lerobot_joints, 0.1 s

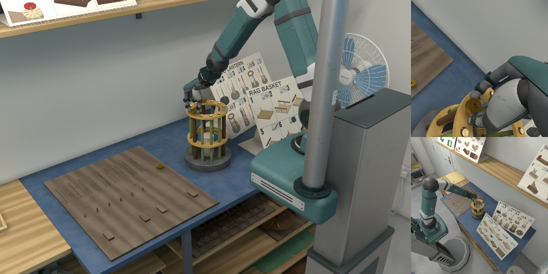R joints -2 21 121 1 0, 577 31 1099, 0 0 -100, 100 3 0, 9, tips 7 29 124, 21 62 126, 7 45 69. Torso joints 778. Base. Camera -541 906 1764, 67 -56 -48, -65 -76 -2
{"j1.pos": -1.8, "j2.pos": 21.2, "j3.pos": 121.1, "j4.pos": 0.6, "j5.pos": 0.1, "grip.pos": 10, "thumb_x.pos": 7.4, "thumb_y.pos": 29.4, "thumb_z.pos": 124.3, "index_x.pos": 21.2, "index_y.pos": 61.8, "index_z.pos": 125.8, "middle_x.pos": 6.8, "middle_y.pos": 45.4, "middle_z.pos": 69.2, "t1.pos": 777.7, "forward.pos": 0.0, "left.pos": 0.0, "turn_left.pos": 0.0}

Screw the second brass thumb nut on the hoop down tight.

{"j1.pos": -1.7, "j2.pos": 21.1, "j3.pos": 121.2, "j4.pos": 0.6, "j5.pos": 0.0, "grip.pos": 0, "thumb_x.pos": 17.9, "thumb_y.pos": 40.9, "thumb_z.pos": 120.8, "index_x.pos": 17.3, "index_y.pos": 51.2, "index_z.pos": 122.2, "middle_x.pos": 6.8, "middle_y.pos": 45.4, "middle_z.pos": 68.4, "t1.pos": 777.8, "forward.pos": 0.0, "left.pos": 0.0, "turn_left.pos": 0.0}
